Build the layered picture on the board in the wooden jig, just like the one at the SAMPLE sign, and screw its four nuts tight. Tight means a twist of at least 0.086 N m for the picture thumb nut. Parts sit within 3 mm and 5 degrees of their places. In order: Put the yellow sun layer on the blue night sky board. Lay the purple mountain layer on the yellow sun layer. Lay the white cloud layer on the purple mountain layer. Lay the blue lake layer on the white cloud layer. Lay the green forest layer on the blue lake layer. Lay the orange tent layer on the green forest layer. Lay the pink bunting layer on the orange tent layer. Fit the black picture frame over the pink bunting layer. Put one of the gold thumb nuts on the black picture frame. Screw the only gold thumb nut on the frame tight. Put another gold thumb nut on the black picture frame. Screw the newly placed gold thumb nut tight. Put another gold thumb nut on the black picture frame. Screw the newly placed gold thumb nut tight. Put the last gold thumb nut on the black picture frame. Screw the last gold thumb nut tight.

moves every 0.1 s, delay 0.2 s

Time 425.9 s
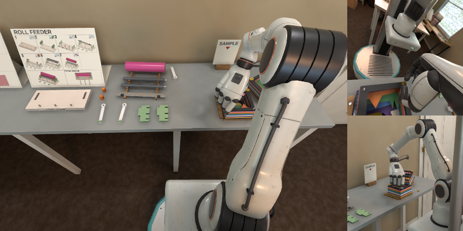C555 R564653368500600501457501409006t524547654i525586656m509563593r486560583l469558575e550544309 E500554

R499499498499443498500m500500504r499500505l500500504
R501498498499443498500m500500503r499501504l500500504
R501498498499443499500m500500503r500500503
R501499498500444499500m500500503l500500502
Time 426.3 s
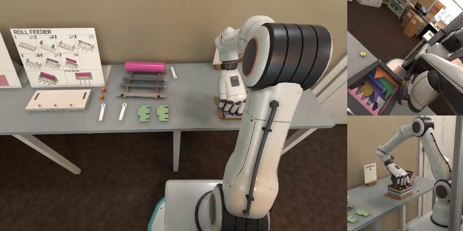C555 R564653367499600501541501409007t525547654i525587656m509562599r486559589l469557580e540539302 E500554

R501498498501443499500m500500503r500499502l501500502
R502498498501444499500m500500503r500499502
R502498499500443499500t500501500i500498500m500500504r500498502l501499502
R502498499501448499500t500503499i500498499m500500501r500499501l501499500
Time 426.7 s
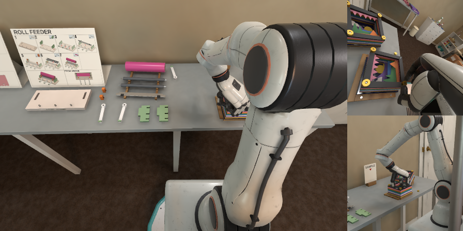C555 R566653366499600500599501484006t525547654i525587656m509561603r486558592l470556584e538531281 E500554

R502499499501451499500t500502500i500499500m500500501l500499501
R502499500501457499500t500504501i501496501
R501499500502464500500t500503501r500500501
R501498500502478500500t499499500i500496500
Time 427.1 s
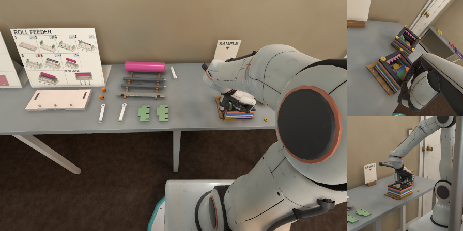C555 R566653367500600499587500549003t525549654i525586656m509561605r486557593l470555585e539529262 E500554

Rt500502498i500498498m500501499r500500499l501501499
R500500499501510500500m500501497r500500497l501501497
R499500498501526501500t500504499i500497499m500500496r500500496l501501496
R498500499500537501500m500500496r500501496
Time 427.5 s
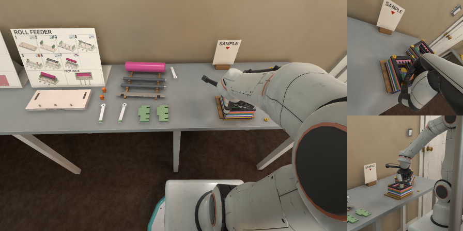C555 R566653367501600500575500566000t524551654i526582656m509562604r486557592l470556584e539529258 E500554

R498500499500544500500i500497499l500500498
R498501500499550500500t501505498i501496498m500500497r500501498l500500498
R498501500499554500500i501495498r500501498l500501498
R497501501499556501500t502506498i501494498m500500497r500501497l500501498
